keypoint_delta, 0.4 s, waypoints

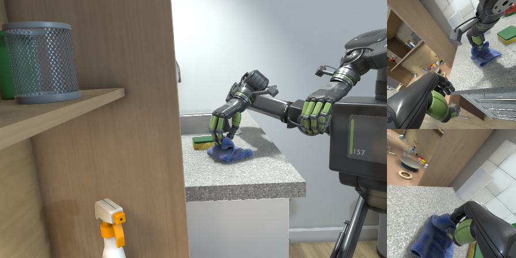R 82 245 892, -18 98 -12, -85 -22 -49, 3, tips 16 42 122, 21 60 125, 4 60 125, -12 55 122, -28 57 109. L 327 204 812, -16 98 -8, 88 18 45, 34, tips 15 -22 124, 21 -72 125, 4 -71 125, -12 -72 121, -28 -74 110. Camera 299, -1 22 98, 100 6 0

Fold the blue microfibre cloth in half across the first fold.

R512502507487497493495498497t501509496i499492498m500497499r500500500l500500500 L499500499504502504496500499t500500500i500501500m500500500r500501500l500500500
